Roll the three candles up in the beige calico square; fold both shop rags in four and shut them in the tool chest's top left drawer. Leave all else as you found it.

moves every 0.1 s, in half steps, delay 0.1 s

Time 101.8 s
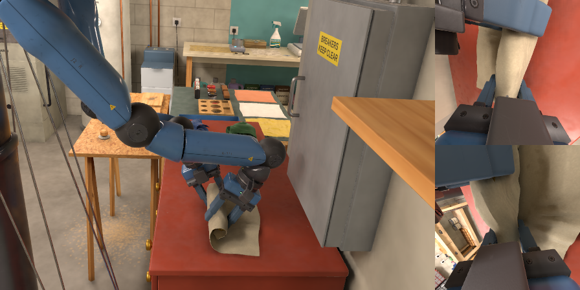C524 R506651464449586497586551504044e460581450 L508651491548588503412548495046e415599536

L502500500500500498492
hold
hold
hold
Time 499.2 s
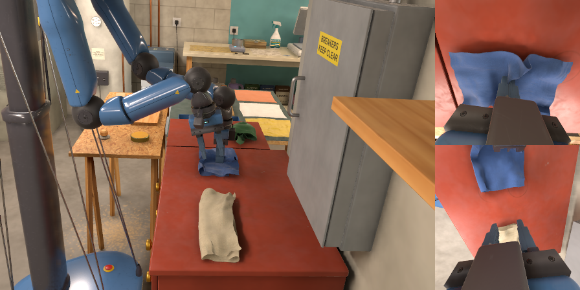C524 R503630519524597501597476505041e414600516 L510656564500600499496499400003e439584599

L498494502
L498482502500500498500
L498468500502502498500
L496458500502502496500
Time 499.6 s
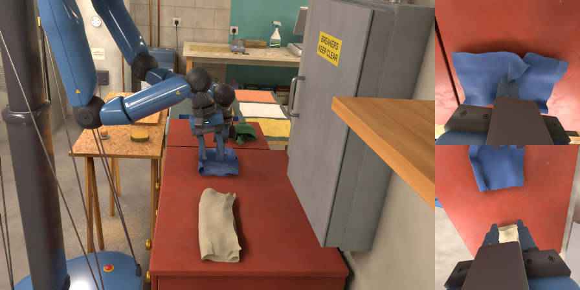C524 R504630519524597501597476505041e414600516 L510652564501600500495500400003e438585600

L498452502502502494500
L498450504502506494500
L498450504501508492500
L498452504501510490500
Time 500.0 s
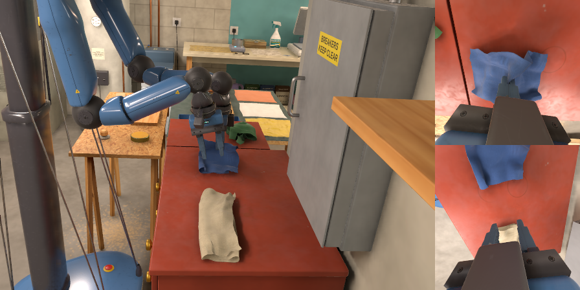C524 R503630519524597501597476505041e414600516 L509642565507600501492501400003e434587601

L500452506501512490500
L499454508503512490500
L499456508503514490500
L497462512503520492500
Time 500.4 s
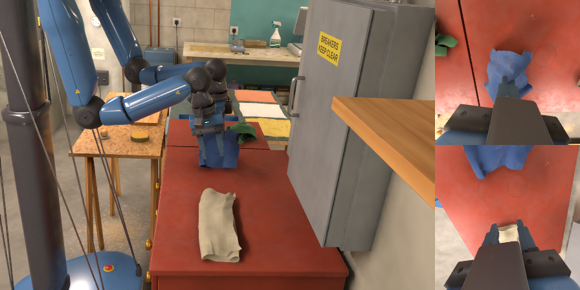C524 R503630519524597501597476505041e414600516 L509632566514599501483503401003e432589602

L495470516505524492500
L495476520508526493500
L495480520508528493500
L494482523506530496500
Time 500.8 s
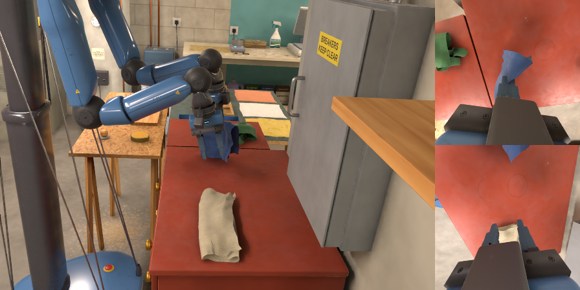C524 R503630519524597501597476505041e414600516 L508625570521598502463510408003e428591604

L494482523506530496500
L495484520508526495500
L495486516506522496500
L497490510504516496500
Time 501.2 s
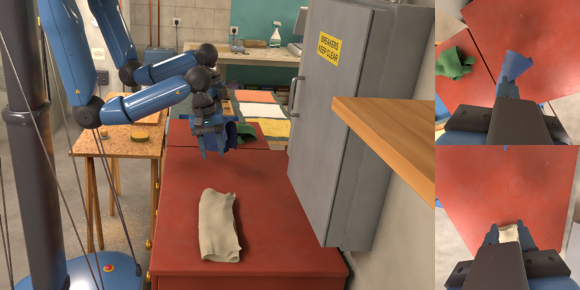C524 R503630519524597501597476505041e414600516 L507622575525597502446515417003e425593607

L498494506502510498500
L500498502502504500500
L500500502
hold
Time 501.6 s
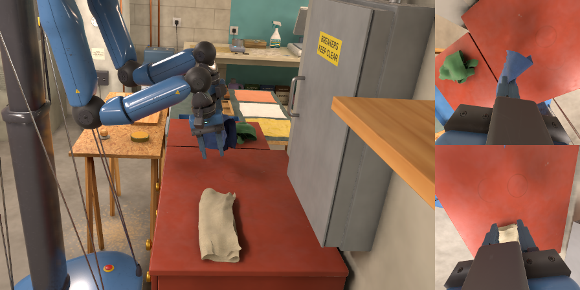C524 R503630519524597501597476505041e414600516 L507621576525597502442517420003e425593607

hold
hold
hold
hold
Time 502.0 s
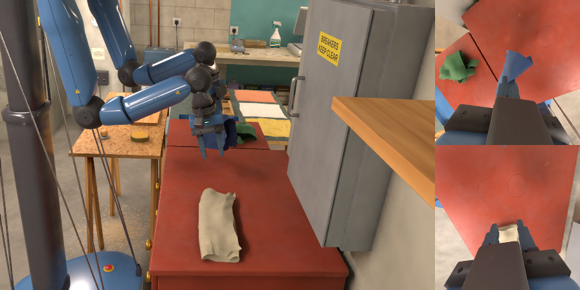C524 R503630519524597501597476505041e414600516 L507621576525597502442517420003e425593607

R498500502504500500500
R498502504508500501505
R497506508512498503500
R495508514518498505511
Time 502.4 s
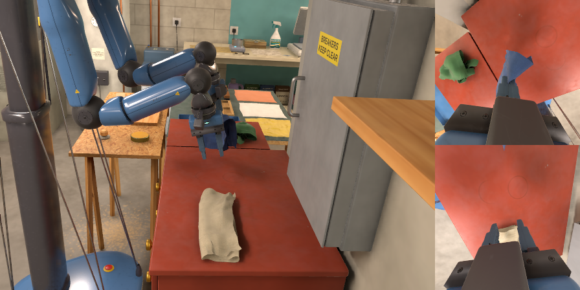C524 R503630520523597506597477504041e414600516 L507621576525597502442517420003e425593607

R493508517524498504500
R493510519529498506517
R493510521529498506500
R493508521529500506506
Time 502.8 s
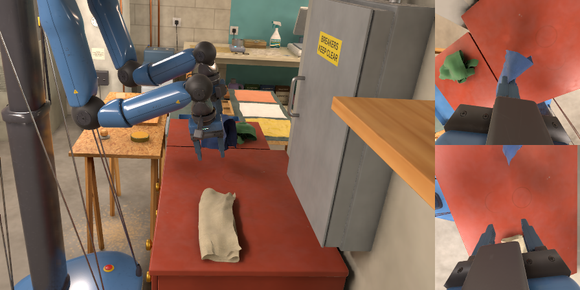C524 R502632524519595524598480502058e414600515 L507621576525597502442517420003e425593607

R491510521529500508500
R493508519529498506504
R495508516524498504500
R495506514520498505500
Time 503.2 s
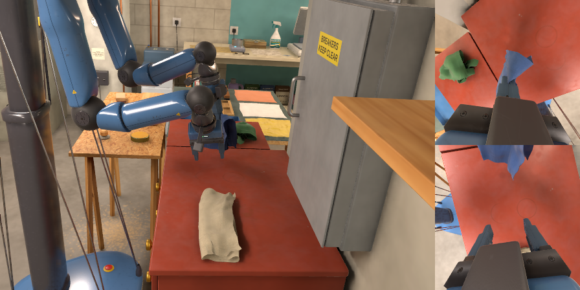C524 R500634528514589544599485499068e415599513 L507621576525597502442517420003e425593607

R495504510516498505500
R496502506510500503500
hold
R498500502502500500503
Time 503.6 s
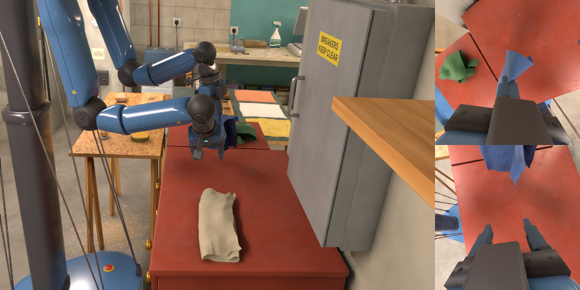C524 R500635530511584553599488498068e415599513 L507621576525597502442517420003e425593607

hold
R500500500
hold
R500498500498500500503
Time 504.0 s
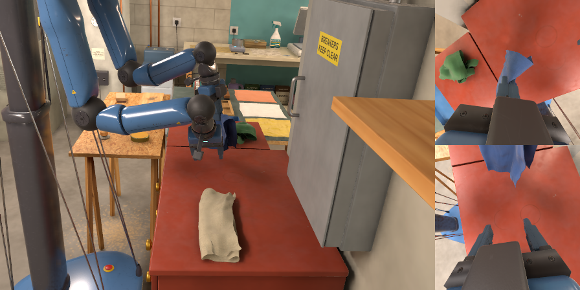C524 R500636530511584554599488498071e415599513 L507621576525597502442517420003e425593607

hold
R500500500500500500500
hold
hold
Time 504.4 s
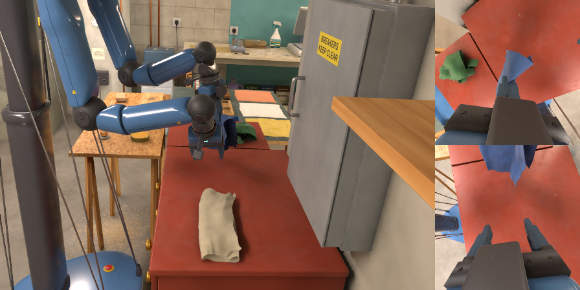C524 R500636530511584553599488498071e415599513 L507621576525597502442517420003e425593607

hold
L494498504498498500500
L489498509496494500500
L483498517494486502500
L476498526492478503500
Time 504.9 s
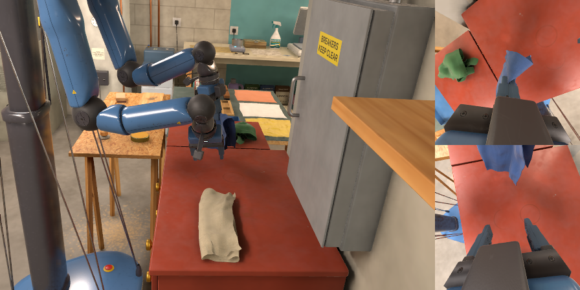C524 R500636530511584553599488498071e415599513 L505621577525597501445515418003e423594609

L468498532490474503500
L464498535488472503500
L463500537488470505500
L463500539488470505500
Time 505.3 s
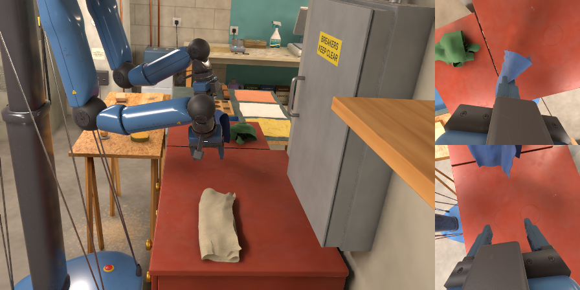C524 R500636530511584553599488498071e415599513 L498621584523597498463507407003e417597613

L465502541488472507500
L467506542486472507500
L469510546486474507500
L469514548487476509500
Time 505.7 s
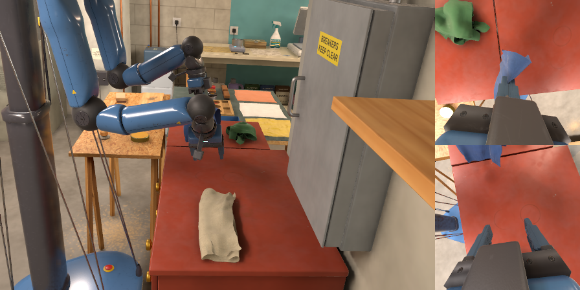C524 R500636530511584553599488498071e415599513 L491621592520598494482497402003e411599617

L471516548487480511500
L477520548487484511500
L483528547485488511500
L487532545485490509500
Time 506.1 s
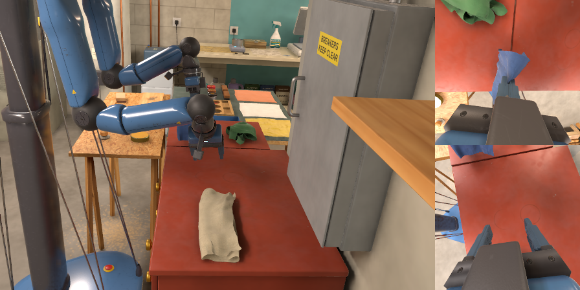C524 R500635530511584553599488498071e415599513 L485625603514598486498486401003e405600621

L489536543485494509500
L493536543483498509500
L495536544482500507500
L497536544482500505500
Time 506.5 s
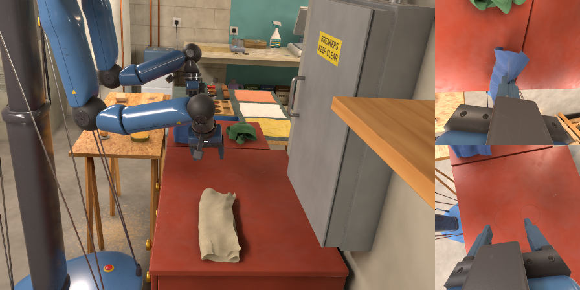C524 R500635530511584553599488498071e415599513 L483633613507596474504473404003e403600624

L497536542482500503500
L497536542482502503500
L497534544480502503500
L497530546480500501500
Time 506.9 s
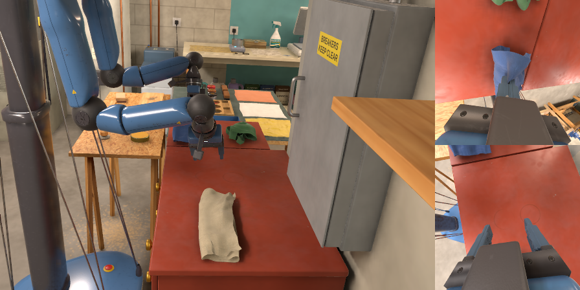C524 R500635530511584553599488498071e415599513 L482641622504592460504460408003e404600626

L497528546480500499500
L497526546480500499500
L497524544482500499500
L499520538486500499500
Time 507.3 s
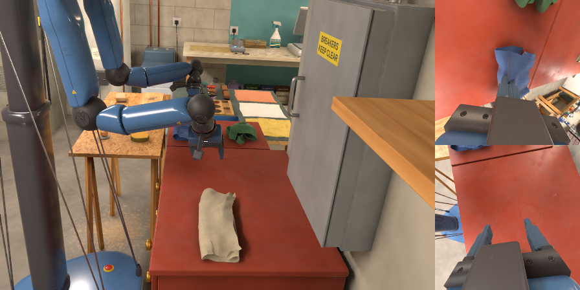C524 R500636530511584553599488498071e415599513 L482648633503584446504446416003e408599630

L498514526490500499500
L499506516494500500500
L498502506
L498500500500500500500
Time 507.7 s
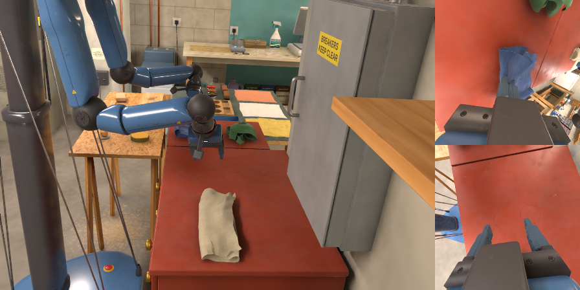C524 R500636530511584553599488498071e415599513 L481651639504579438504438421003e411598634

hold
L500500500
hold
L500500502498500500500
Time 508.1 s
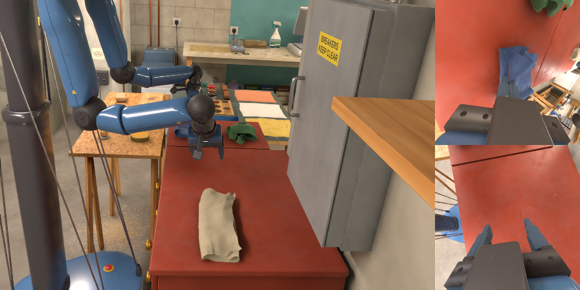C524 R500636530511584553599488498071e415599513 L481651639504579439504438421003e411598634

L500500502494500500500
L500500502490500499500
L500500502488500499500
L498500504488500499500
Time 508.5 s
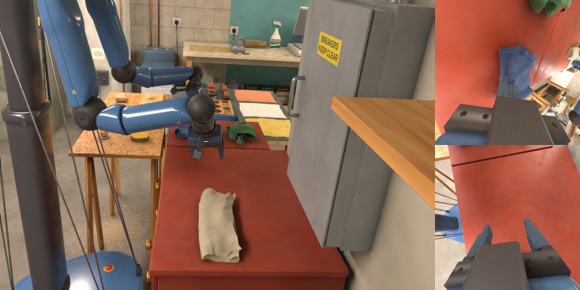C524 R500636530511584553599488498071e415599513 L481651639504575434504433426003e412598636

L498500504488500499500
L500502502490500501500
L500500500494500500500
L500500500
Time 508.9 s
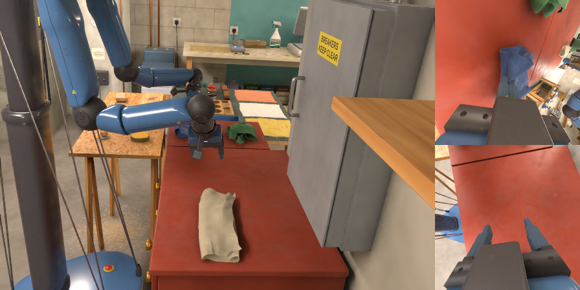C524 R500635530511584553599488498071e415599513 L481652640504570428503428431003e414597638

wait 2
L498500500500500500517
hold
L500500500
hold
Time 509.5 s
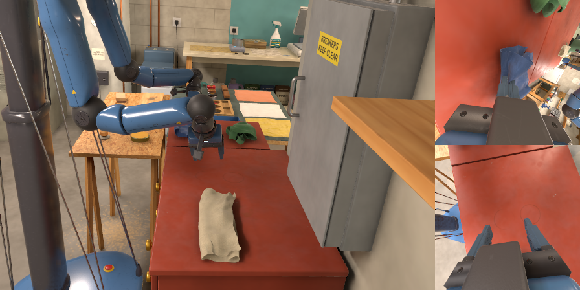C524 R500636530511584553599488498071e415599513 L481652640504570428503428431011e414597638

hold
hold
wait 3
L498496506
L499494514500500500503
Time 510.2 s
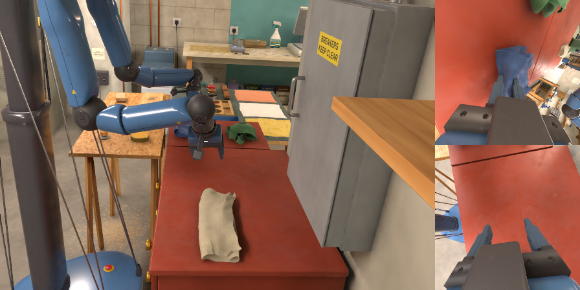C524 R500636530511584553599488498071e415599513 L481651641504569428503428431020e414597638

L500488524502500500503
L500480530504498498506
L504472532510496497500
L508464527516496497506
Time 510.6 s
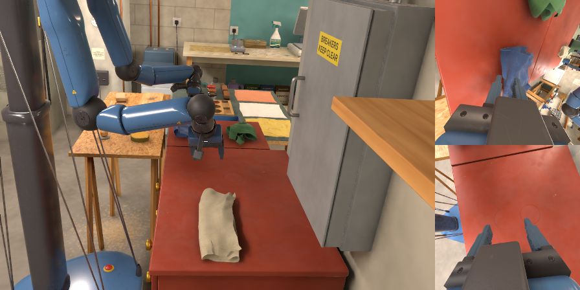C524 R500636530511584553599488498071e415599513 L481648646506571430504430429026e415597640

L511458519522496494500
L515456509527494492505
L518458497529494492500
L523462488529494492504
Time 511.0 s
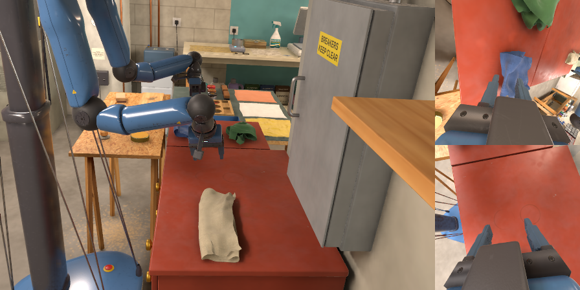C524 R500636530511584553599488498071e415599513 L484639649512582445504444417037e412597638

L529468480529494492500
L532472472531496492505
L532474468531498492500
L532474468529498492503
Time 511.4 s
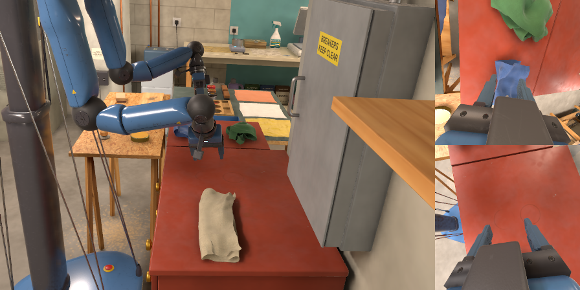C524 R500636530511584553599488498071e415599513 L491632644519592466504465406046e410599632

L530476472526496492500
L524480474522496492500
L517486483516498495500
L511492489510500497500
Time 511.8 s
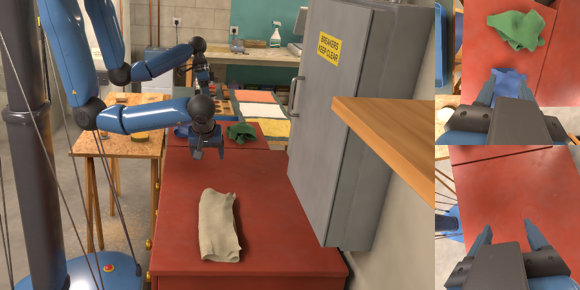C524 R500636530511584553599488498071e415599513 L497627638525596485505483402049e410599628

L506496496
hold
L500500500500500500500
hold
R500498500500500500497
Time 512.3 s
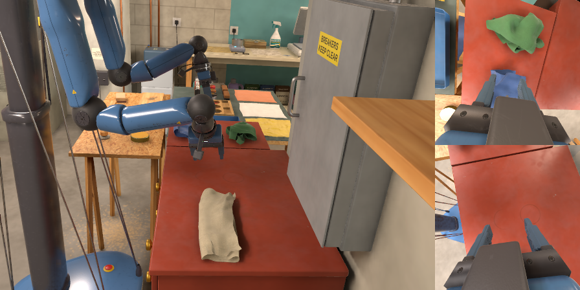C524 R500636530511584553599488498071e415599513 L498627637525596488505486401049e411599628

R500498506500504502500
R503498514502508504500
R508498524504514506500
R510496533507518508494
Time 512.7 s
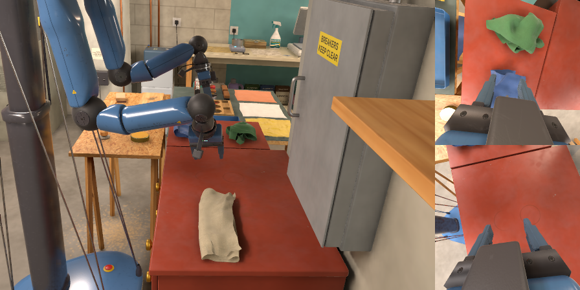C524 R500635531512584553599489495068e415599513 L498627637525596488505486401049e411599628

R513494543507524512500
R516494549507528514496
R518494549509530513500
R518494549509530513495
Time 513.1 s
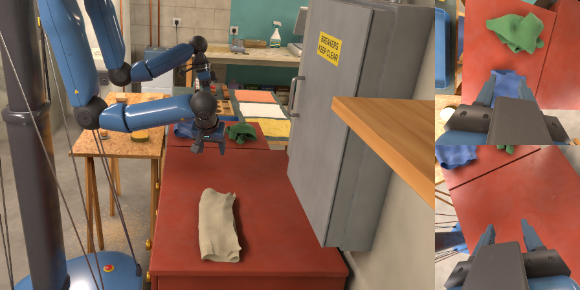C524 R503634540514582555597498477058e416599514 L498627637525596488505486401049e411599628

R518494549509530513500
R516496549509530513497
R516496549509528513500
R518496549509528515500
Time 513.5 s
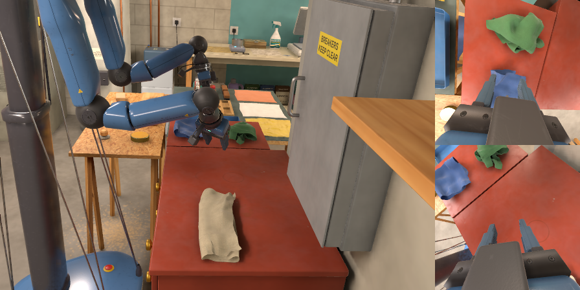C524 R507633551519580557589511456050e417599516 L498627637525596488505486401049e411599628

R517500547511526517500
R517502545511526517497
R515504543511526519500
R517504543513524519500
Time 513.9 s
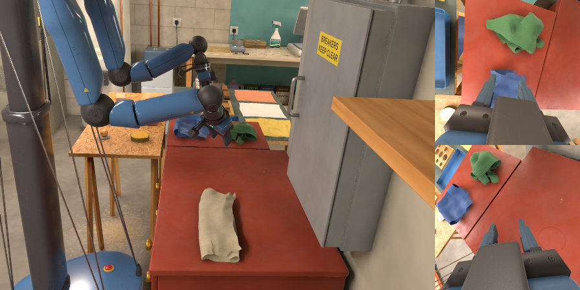C524 R511634563521578559574527438047e421598519 L498627637525596488505486401049e411599628

R517506543513524519500
R515506545511524519497
R517504545511524519500
R517506543513524519500
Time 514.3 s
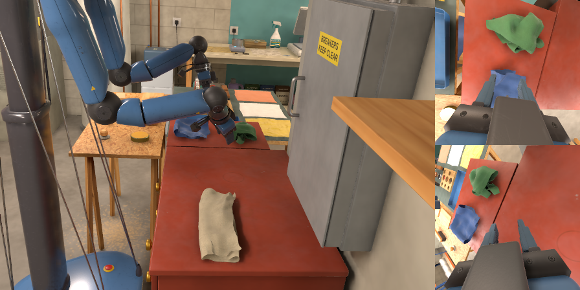C524 R515635572520576562558542430044e424597520 L498627637525596488505486401049e411599628

R517506543513524519500
R515504543513524519497
R517504543513524519500
R517506543513524519500
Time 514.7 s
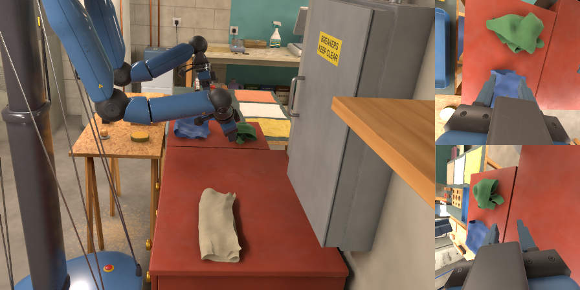C524 R519636583521572566534558426041e430595524 L498627637525596488505486401049e411599628

R517504543511524519500
R517504543511524519497
R517506543513524519500
R517506545513524519500
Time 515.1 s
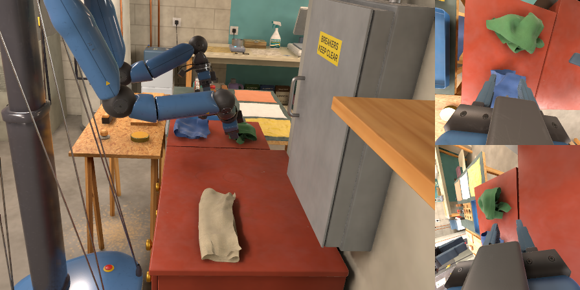C524 R522638591522569568514567427038e433593527 L498627637525596488505486401049e411599628

R517504543511524519500
R517504543511524517497
R517504537511522515500
R512504531511518515500
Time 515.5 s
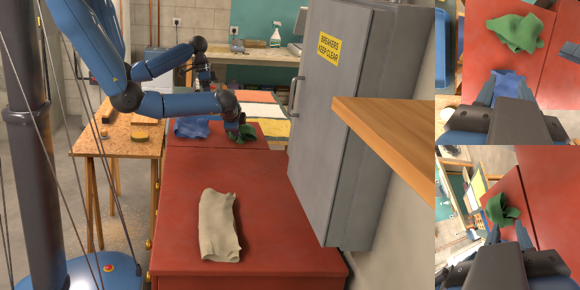C524 R527639602526566571488575435035e438590532 L498627637525596488505486401049e411599628

R510502521507512512500
R505500514504508506500
R502500506
R500500502 L498498500
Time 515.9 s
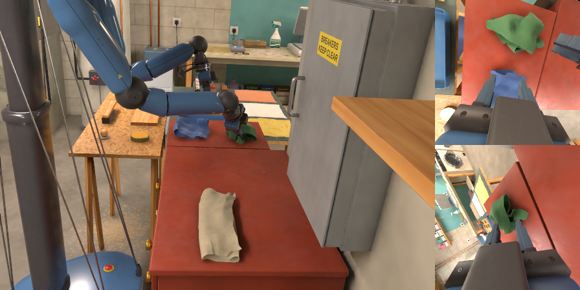C524 R529640607527564572477577440035e440589533 L498627637525596488505486401049e411599628

hold
hold
R500502502 L500500500
R502504504500502500500
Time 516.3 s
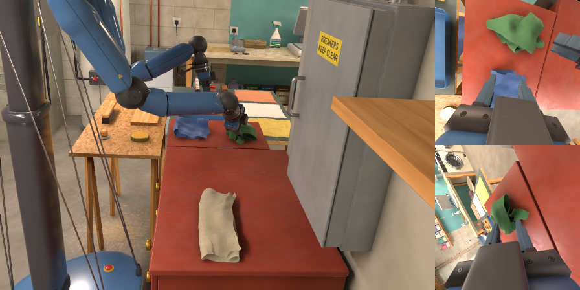C524 R529640607527564572477577440035e440589533 L498627637525596488505486401049e410599628

R503508508502502500500
R503514512504504498500
R505516516504504498500
R505518518504504498500
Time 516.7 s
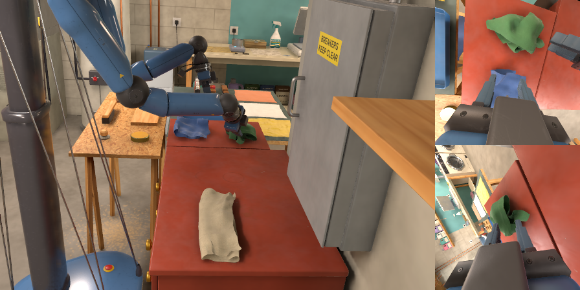C524 R530642609530563572476578442035e441588535 L498627637525596488505486401049e410599628

R507518520504506498500
R507518520504504498500
R510514521506504498500
R510514521
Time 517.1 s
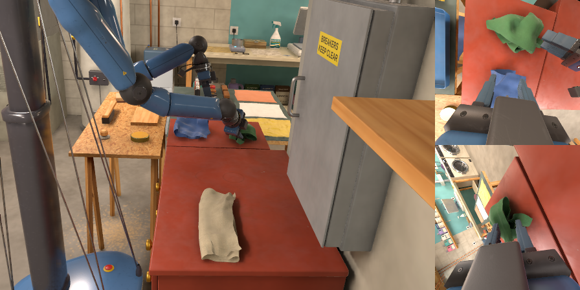C524 R531646613532560573476580445035e443586537 L498627637525596488505486401049e410599628

R510510523504502498500
R508508524504502498500
R508508522504504500500
R507504520
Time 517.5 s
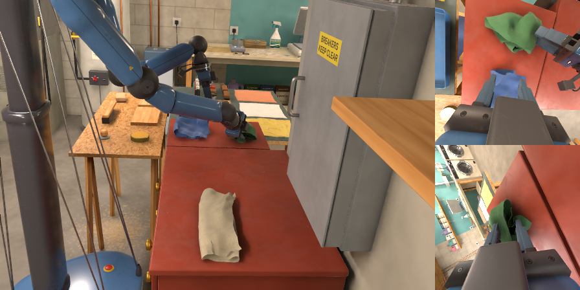C524 R533649618535557574476582448035e448582541 L498627637525596488505486401049e410599628

R505502514
R503500508500500498500
R500502504
R500500502
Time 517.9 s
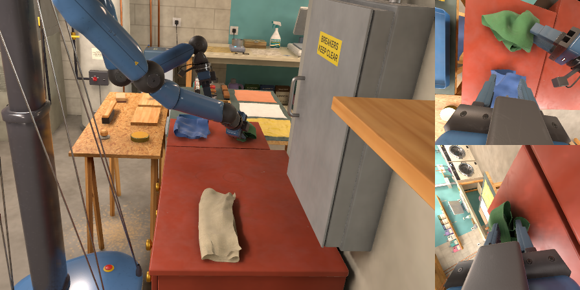C524 R534649621536556574475583449035e451579544 L498627638525596488505486401049e410599628

hold
hold
L506502502
L512504505498500500494
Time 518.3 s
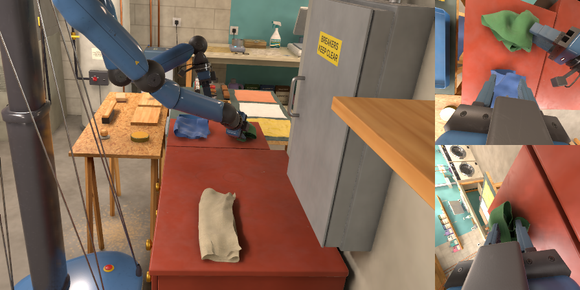C524 R534649621536556574476583449035e451578544 L498627638525596488505486401049e411599628

L523506510496500500500
L533510516496500500487
L543512519496500500500
L548514521494500500493
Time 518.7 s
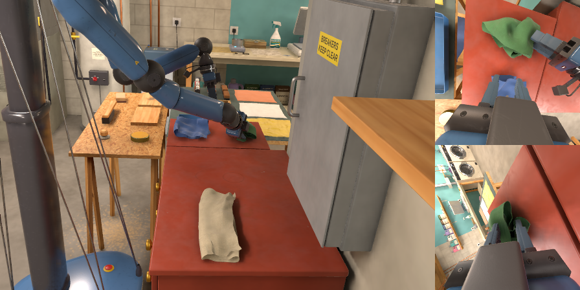C524 R534649621536556574476583449035e451578544 L505629641525596485505483402036e417597630

L550514520494500498500
L550514520494498498494
L550516520494498498500
L547518519496500500495
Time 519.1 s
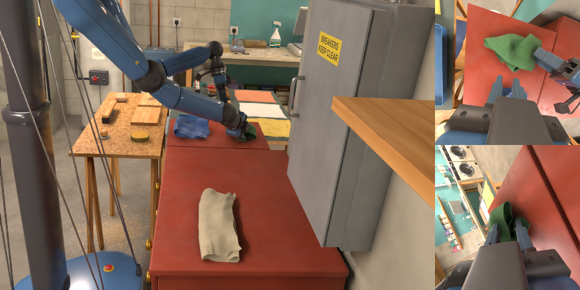C524 R534649621536556574476583449035e451578544 L517633645525595480506478403023e427593634

L543522515496500500500
L541528511496500500497
L537538507498500502500
L532542504498500502500
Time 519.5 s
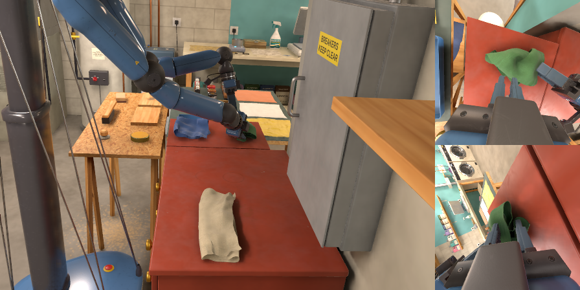C524 R534649621536556574476583449035e451578544 L526640648524594477506475403015e436588637

L528546502498502502500
L522548500498502502497
L516544501
L510538501
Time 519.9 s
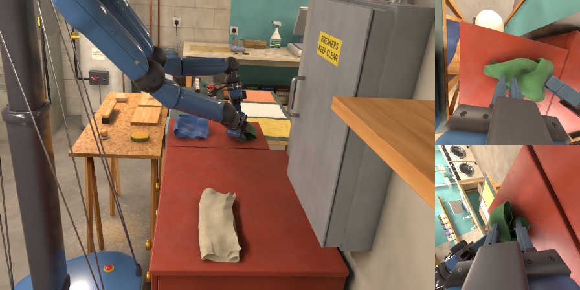C524 R534649621536556574476583449035e451578544 L531649648522594475505474404012e441585639

L504528500
L500516500
L498508500
hold
